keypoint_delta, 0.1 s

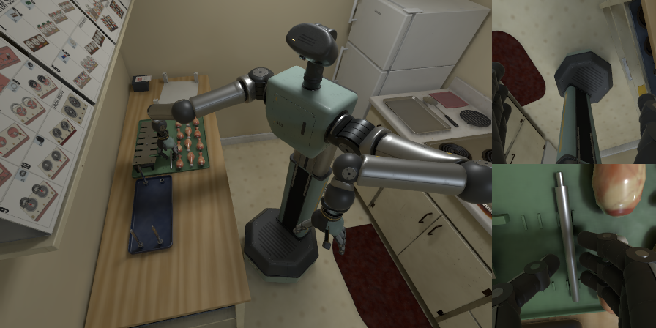R -419 1068 1034, 5 100 1, 98 -5 18, 19, tips 0 -24 145, 23 13 147, 0 13 147, -23 13 146. L 249 774 389, 1 100 0, -94 1 33, 126, tips 0 76 145, 23 -74 147, 0 -74 147, -23 -74 147. Base. Camera 1106, 1 74 68, 100 -1 0

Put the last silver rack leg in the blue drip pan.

R499510500505499500496500498i500500499m500500500r500500500 L500500500500500500500500500 B500500500
